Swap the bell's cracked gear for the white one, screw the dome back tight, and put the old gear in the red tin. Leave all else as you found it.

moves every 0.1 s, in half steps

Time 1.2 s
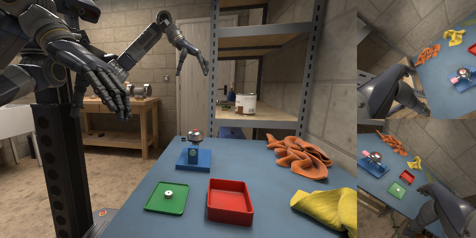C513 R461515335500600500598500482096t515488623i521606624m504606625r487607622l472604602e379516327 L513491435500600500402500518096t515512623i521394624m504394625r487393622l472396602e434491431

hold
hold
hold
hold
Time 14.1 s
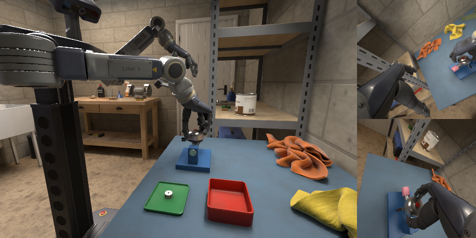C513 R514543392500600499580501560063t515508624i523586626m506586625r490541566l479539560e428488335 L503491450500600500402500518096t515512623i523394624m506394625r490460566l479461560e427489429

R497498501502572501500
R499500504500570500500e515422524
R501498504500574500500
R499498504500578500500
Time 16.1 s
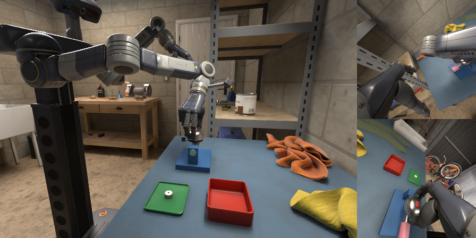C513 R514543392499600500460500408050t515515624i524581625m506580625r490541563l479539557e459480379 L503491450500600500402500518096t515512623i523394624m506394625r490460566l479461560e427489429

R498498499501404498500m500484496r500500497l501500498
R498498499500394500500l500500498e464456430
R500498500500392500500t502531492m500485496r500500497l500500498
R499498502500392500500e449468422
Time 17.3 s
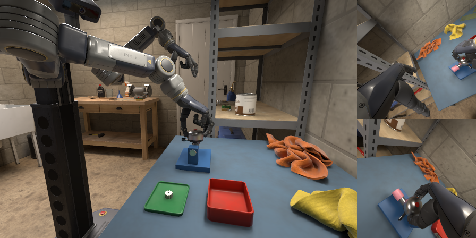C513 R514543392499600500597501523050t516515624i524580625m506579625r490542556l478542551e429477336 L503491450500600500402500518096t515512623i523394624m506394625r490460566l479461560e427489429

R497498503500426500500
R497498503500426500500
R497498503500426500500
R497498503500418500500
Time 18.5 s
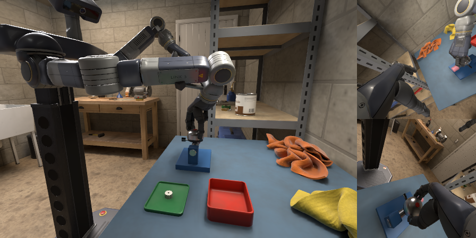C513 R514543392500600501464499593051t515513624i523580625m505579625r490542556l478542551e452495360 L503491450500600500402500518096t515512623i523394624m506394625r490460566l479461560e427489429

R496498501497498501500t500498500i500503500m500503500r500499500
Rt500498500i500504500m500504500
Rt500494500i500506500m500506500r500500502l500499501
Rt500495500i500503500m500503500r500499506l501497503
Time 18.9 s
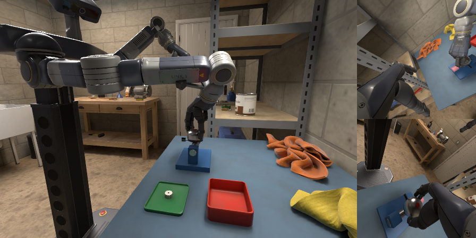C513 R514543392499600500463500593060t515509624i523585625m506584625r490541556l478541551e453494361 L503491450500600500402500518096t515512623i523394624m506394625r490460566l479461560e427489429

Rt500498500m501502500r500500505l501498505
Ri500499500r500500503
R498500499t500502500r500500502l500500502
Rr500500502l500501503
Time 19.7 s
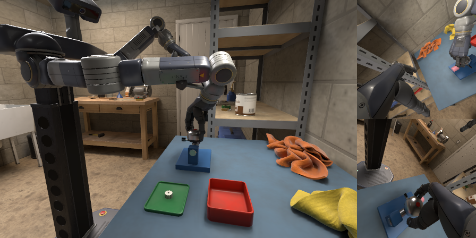C513 R514543391499600500464500593062t515508624i523585625m506585625r490541564l478539559e453494361 L503491450500600500402500518096t515512623i523394624m506394625r490460566l479461560e427489429

R497498503501516498500
R497498501500536500500e473506458
R497498501498566499500
R497498501500592500500e429512413
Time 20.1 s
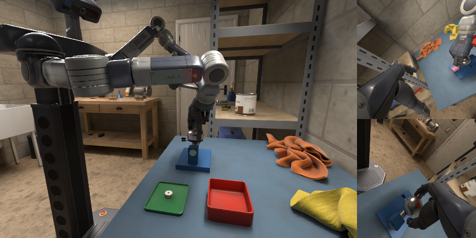C513 R514543392500600499491501600062t515508624i523585625m506585625r490541566l478539559e446496351 L503491450500600500402500518096t515512623i523394624m506394625r490460566l479461560e427489429

R497496501500602500500
R497496503500602500500e428486434
R498496506501594498500e443462452
R499498504501586498500
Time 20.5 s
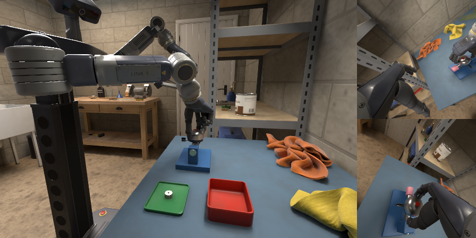C513 R514543391499600499561501579062t515508624i523585625m506586625r490541566l478539559e431492337 L503491450500600500402500518096t515512623i523394624m506394625r490460566l479461560e427489429

R499498504501580498500e474436484
R497500503503574499500
R497498501503572499500e503426514
R499498504500572500500e516450521
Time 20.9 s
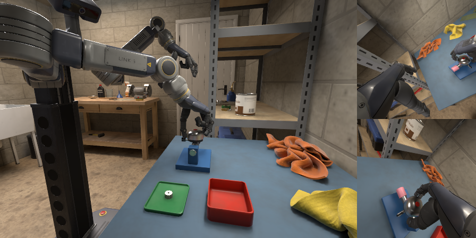C513 R514543391500600500594500533062t515508624i523585625m506585625r490541566l478539559e428477336 L503491450500600500402500518096t515512623i523394624m506394625r490460566l479461560e427489429

R499498504499574502500
R499498504500580500500
R501496503501588498500
R501498503501598498500
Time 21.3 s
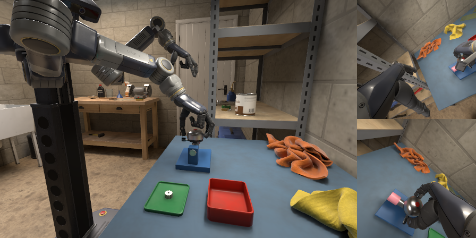C513 R514543392500600500597500474062t515508624i523585625m506586625r490541566l478539559e435472343 L503491450500600500402500518096t515512623i523394624m506394625r490460566l479461560e427489429

R499498502500606500500e569498574
R499500504499608502500
R499498504499610502500e563516584
R497500503500610500500
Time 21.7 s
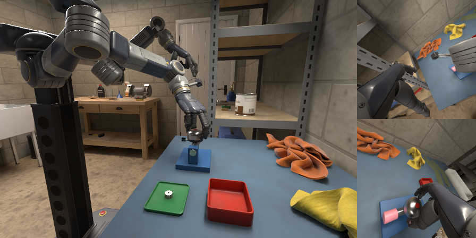C513 R515543391500600500548500412062t515508624i523585625m506586625r490541566l478539559e449473359 L503491450500600500402500518096t515512623i523394624m506394625r490460566l479461560e427489429

R495500502499608502500e549532583
R495500502499608502500
R497500503500598500500t500508500i500492500m500493500
R497502503500578500500t500512500i500488500m500488500
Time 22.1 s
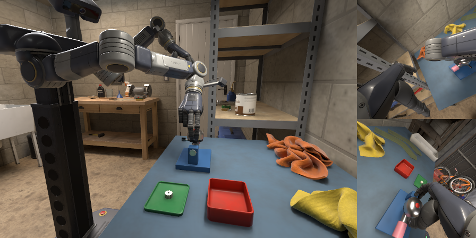C513 R514543392500600500471500404059t515510624i523584625m506584625r490541566l478539559e458481376 L503491450500600500402500518096t515512623i523394624m506394625r490460566l479461560e427489429

R497500501500552500500t500502500i500499500m500499500e513514545
R497498501500528500500t502510499i500497500m500498499r500500499l501500499
R497498501500504500500t503523497i499492499m499493498r500500497l501500497
R497500501500480500500t504530494i499486498m499487497
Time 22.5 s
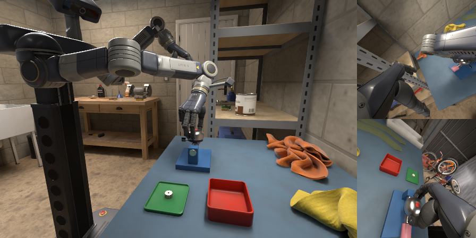C513 R514543392500600500449500414052t514514624i524580626m506580625r490541564l479539558e460482381 L503491450500600500402500518096t515512623i523394624m506394625r490460566l479461560e427489429

R498498499500454500500r500500497e489478471
R496498499500422500500t502531492i498482497m500484496r500500497l501501498
R498498499500400500500l501501498e469460432
R499498497500392500500r500500497l500501498
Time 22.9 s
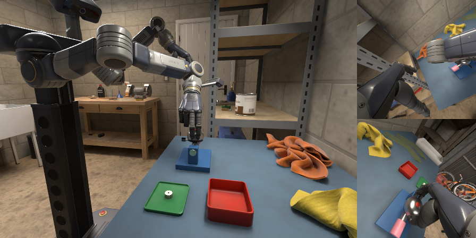C513 R514543392500600500500500400050t516515624i524580625m505579625r490541561l479540555e456476371 L503491450500600500402500518096t515512623i523394624m506394625r490460566l479461560e427489429

R498498499500390500500l500500498e454466422
R498498499500392500500m501486497r500501497l500500498
R498500499500392500500e440482419
R498500499500392500500t500531493r500501498l500501498
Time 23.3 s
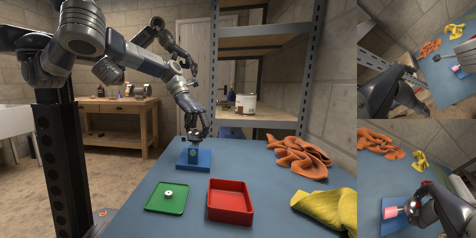C513 R514543392499600500574500432050t516514624i524580625m506579625r490541558l479540553e444470353 L503491450500600500402500518096t515512623i523394624m506394625r490460566l479461560e427489429

R497498501500396500500e435506426
R497500501502404501500
R497500501502410501500r499501499l500501499e451516453
R497500501503420499500e464518466
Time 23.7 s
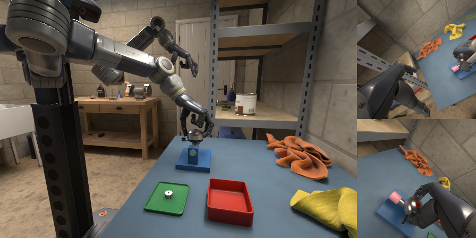C513 R514543392499600499600501500050t515515624i524580625m506579625r490542557l478541551e432472340 L503491450500600500402500518096t515512623i523394624m506394625r490460566l479461560e427489429

R498498499503428499500
R500498500500430500500
R500498500500428500500e499594485
R498500499502424501500
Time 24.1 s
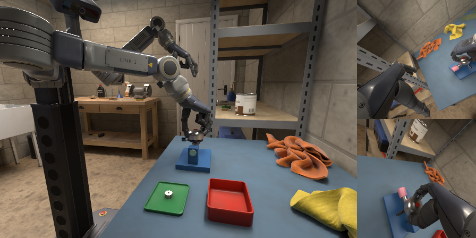C513 R514543392500600499585500552050t515515624i524580625m506579625r490542556l478542551e428484335 L503491450500600500402500518096t515512623i523394624m506394625r490460566l479461560e427489429

R498500499502420501500
R500500500500414500500
R500500500500406500500e559526549
R498500499499398502500
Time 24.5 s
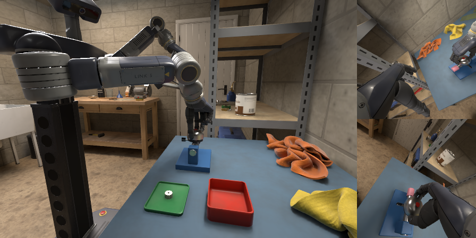C513 R514543392500600500536500593050t515515624i524580625m506580625r490542556l478542551e436496340 L503491450500600500402500518096t515512623i523394624m506394625r490460566l479461560e427489429

R497500501497394501500
R497500501500410500500
R497500501500434500500t501526495i498485498m500487497r500501500
R497500501497460501500t500511499i499494500m500495499
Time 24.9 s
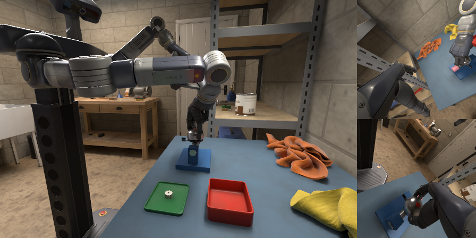C513 R514543392500600501472499596050t515515624i524580625m506580625r490543556l478542551e450495357 L503491450500600500402500518096t515512623i523394624m506394625r490460566l479461560e427489429

R497500501497482501500t500499500i500501500m500501500r500499500
R497500501498494499500t500498500i500502500m500502500r500499500
Rt500498500i500503500m500503500
Rt500497500i500504500m500504500
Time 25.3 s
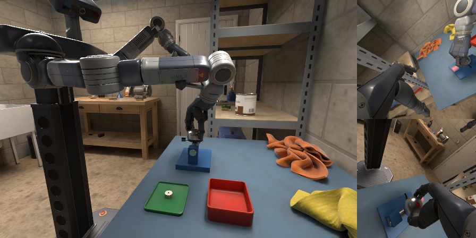C513 R514543392500600500464500593055t515512624i524583626m506582625r490542556l478542551e452495360 L503491450500600500402500518096t515512623i523394624m506394625r490460566l479461560e427489429

Rt500494500i500505500m500506500r500500503l500499503
Rt500496500i500503500m500504500r500499503
Ri499500500m501500500r500499507l501498506
Rm500498500l500499503
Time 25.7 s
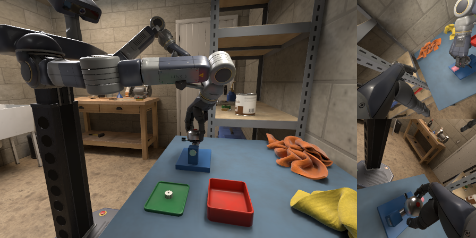C513 R514543392500600500464500593064t515508625i524587626m506587625r490541560l478540554e452495360 L503491450500600500402500518096t515512623i523394624m506394625r490460566l479461560e427489429

R496498505i500499500l501498503
Rt500501500r500500502l501499503
R497498503r500500502
Rr500500502
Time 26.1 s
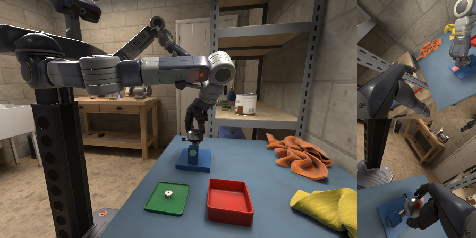C513 R514543392500600500464500593062t515508625i524586626m506585625r490541565l479539559e452495360 L503491450500600500402500518096t515512623i523394624m506394625r490460566l479461560e427489429

Rl500500501
R497498501500506500500e501496498
R497496501500522500500e487496476
R497498501500546500500
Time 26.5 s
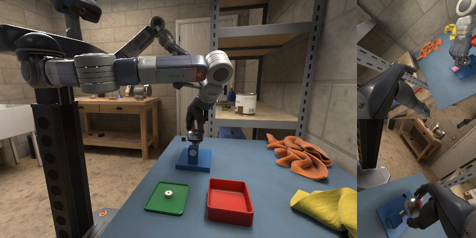C513 R514543392500600499475500597062t515508625i524586626m506585625r490541566l479539559e451494358 L503491450500600500402500518096t515512623i523394624m506394625r490460566l479461560e427489429

R497500501500578500500
R497498501500598500500e423510413
R497496503501604498500
R496496505501600498500e433472439
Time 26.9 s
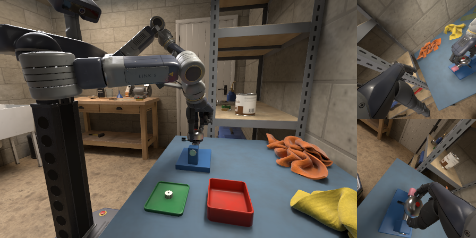C513 R514543392500600499545501589062t515508625i524586626m506585625r490541566l479539559e436496340 L503491449500600500402500518096t515512623i523394624m506394625r490460566l479461560e427489429

R498496506501590498500
R499498504500582500500e468442478
R499498504502578501500
R499498502503574499500e495424507
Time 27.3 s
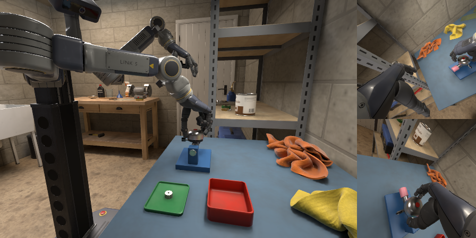C513 R514543392499600500588501547062t515508625i524586626m506585625r490541566l479539559e428483335 L503491450500600500402500518096t515512623i523394624m506394625r490460566l479461560e427488429

R499498502501570498500
R497498503500572500500e519460524
R498498506500578500500
R499498502500584500500
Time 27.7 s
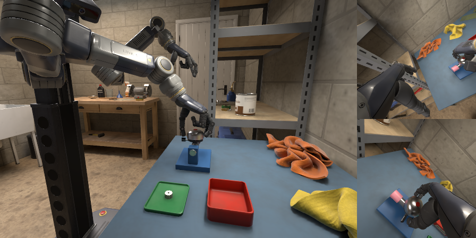C513 R514543392500600500600500492062t515508625i524586626m506585625r490541566l479539559e431472340 L503491450500600500402500518096t515512623i523394624m506394625r490460566l479461560e427489429

R501498503500592500500
R501498503500602500500e565492568
R499498502500608500500
R499498504500608500500e566508583
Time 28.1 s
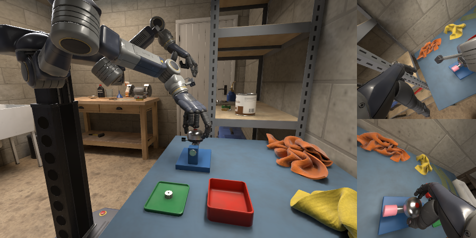C513 R514543392500600500567500425062t515508625i524586626m506585625r490541566l479539559e444470353 L503491450500600500402500518096t515512623i523394624m506394625r490460566l479461560e427489429

R497500503499608502500
R497500503499608502500
R497502503499608502500e547538583
R497500503500606500500t500502500i500498500m500497500
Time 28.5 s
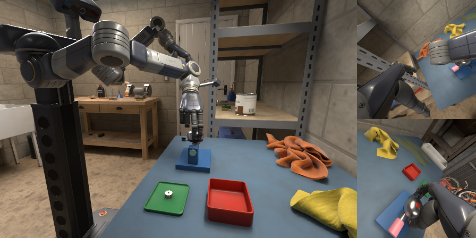C513 R514543392500600500491500400062t515508625i524586626m506585625r490541566l479539559e456476370 L503491450500600500402500518096t515512623i523394624m506394625r490460566l479461560e427489429

R497500503500590500500t500510500i500490500m500489500
R495500502499568502500t500511500i500489500m500489500
R496500501500542500500t501500500i500501500m500500499e510512536
R497500503500520500500t502510499i499499499m500497498r500500499l500501499
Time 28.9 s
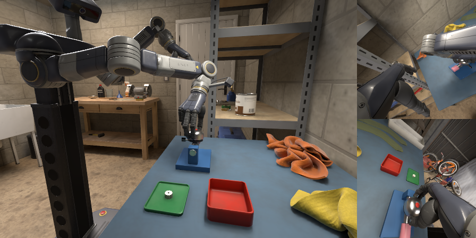C513 R514543392500600500449500414054t514512625i524581626m506581625r490541566l479539559e460482381 L503491450500600500402500518096t515512623i523394624m506394625r490460566l479461560e427489429

R497498503500494500500t502522496i498493498m500492497r500500497l501500497
R497498501500472500500t503529494i498487498m500487497
R498498499500440500500t501527494r500500497l501501497
R498498499501410498500t501530493i499482498m500483497r500500497l501501497e476464438
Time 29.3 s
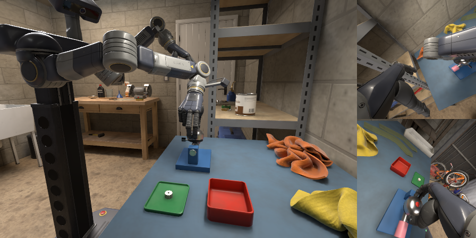C513 R514543392500600500479500402050t515515624i523581625m506580625r490541562l479540556e458479377 L503491450500600500402500518096t515512623i523394624m506394625r490460566l479461560e427489429

R498498499501396498500
R498498499500392500500r500500497l500500498e459462426
R499498502500392500500i498484498l500500498
R499498502500392500500e446476421
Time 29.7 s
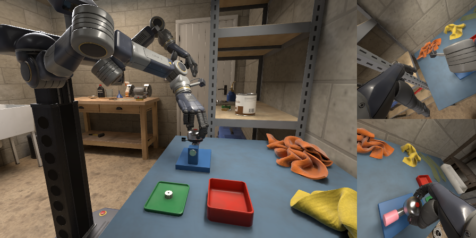C513 R514543392500600500557500418050t515514625i524580625m506579625r490541559l479540553e449471360 L503491450500600500402500518096t515512623i523394624m506394625r490460566l479461560e427489429

R499498502500392500500m500485496r500501497l500501498
R499500504500392500500e436498424
R497500503502402501500
R497498503502412501500e448518445
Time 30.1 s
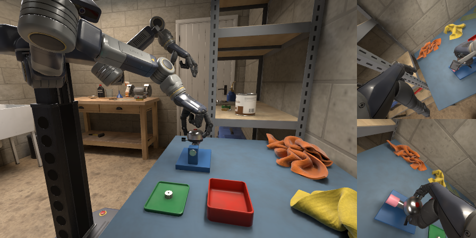C513 R514543392500600499598500480050t515515625i524580626m506579625r490541557l479541551e436470344 L503491450500600500402500518096t515512623i523394624m506394625r490460566l479461560e427489429

R497500503502418501500r499501499l500501499
R497500503502424501500
R497498503502430501500e480546474
R499498504502430501500
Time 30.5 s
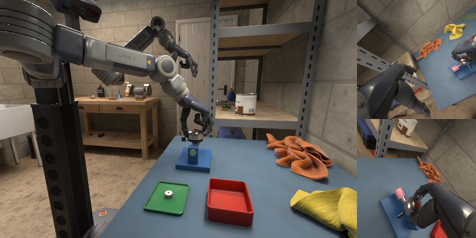C513 R514543392500600499593500536050t515515624i524580626m506579625r490542556l478542550e428477336 L503491450500600500402500518096t515512623i523394624m506394625r490460566l479461560e427489429

R499498504500428500500
R497498503500426500500
R497500503499422502500
R497500503499414502500
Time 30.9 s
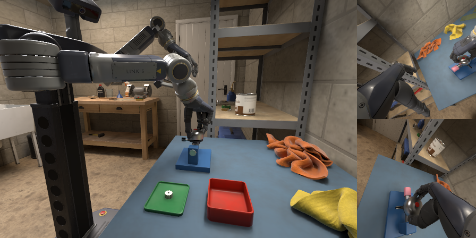C513 R514543392500600500558500581050t515515624i524580626m506579625r489542556l478542550e430492336 L503491450500600500402500518096t515512623i523394624m506394625r490460566l479461560e427489429

R497500503500404500500t500531492r500501500
R497500503500396500500e574512571
R497500503498396499500
R497500503498412499500
